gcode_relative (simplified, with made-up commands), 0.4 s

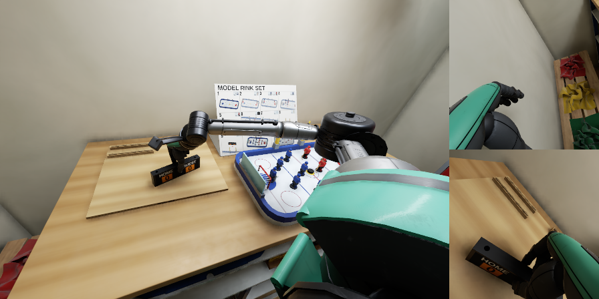R 529 -299 48, 1 0 -100, 99 -12 1, 9, tips 15 28 124, 16 60 126, 7 43 72, -10 40 63, -21 40 57. L 314 463 233, 0 0 -100, -100 0 0, 96, tips 15 12 123, 21 -106 124, 4 -106 125, -13 -107 122, -28 -104 102. Base. Head -46 29. Camera 127 -65 438, 54 -63 -56, -71 -70 10

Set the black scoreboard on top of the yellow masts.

T1 G91 G1 X-1.2 Y-2.8 Z31.5 A0.0 B0.0 C0.0 S0.0
T1 M100 (index) 0.2 -0.9 -0.6
T1 M100 (middle) 0.1 0.3 -3.8
T1 M100 (ring) 0.1 0.0 -3.9
T1 M100 (little) -0.2 0.5 -2.6
